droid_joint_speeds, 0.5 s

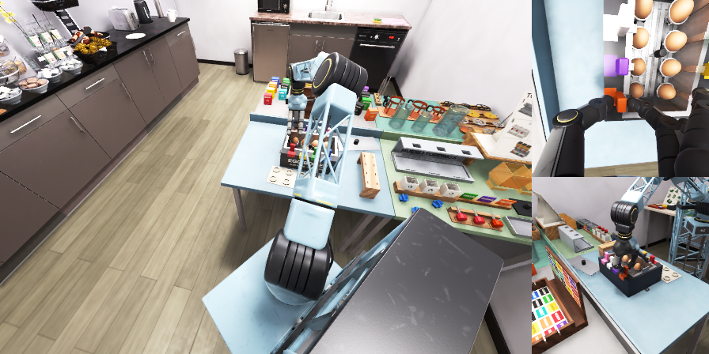R joints 60 55 29 64 -31 75 -156, 608 -607 908, -17 1 -99, -58 81 11, 20, tips 0 -23 176, 30 118 163, 0 21 178, -30 115 165. Torso joints 438. Camera -2 153 1585, 48 -41 -77, -65 -76 0

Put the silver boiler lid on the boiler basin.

[0.01, -0.06, 0.01, -0.01, 0.02, 0.06, -0.02, 0.87, 0.000, 0.000, 0.000, 0.000, 0.003, -0.004, 0.000, 0.000, 0.000, 0.000, 0.005, -0.004, 0.000]
